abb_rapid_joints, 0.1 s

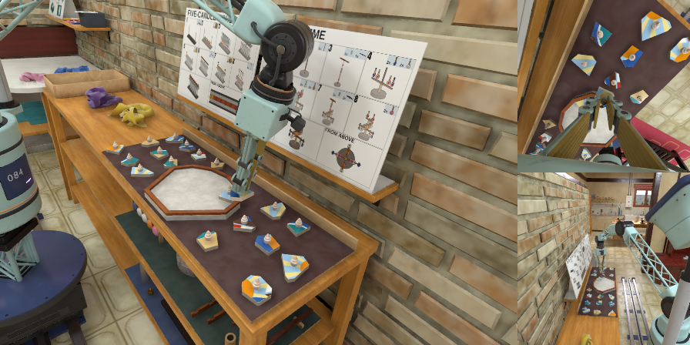R joints 13 54 66 3 75 6, 906 -193 117, -23 10 -97, -36 -93 -1, 15. Torso joints 22. Base. Camera 975 -872 522, -4 88 -48, 99 8 7
MoveAbsJ [13.3,53.6,66.2,2.5,74.5,6.4], vmax, fine, tool0;
g_MoveTo 15.3;
Set_torso [22.3];
Set_base [0.0,0.0,0.0];

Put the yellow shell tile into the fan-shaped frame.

MoveAbsJ [11.8,51.0,73.2,-0.3,70.9,-1.4], vmax, fine, tool0;
g_MoveTo 0.0;
Set_base [0.0,0.1,0.0];
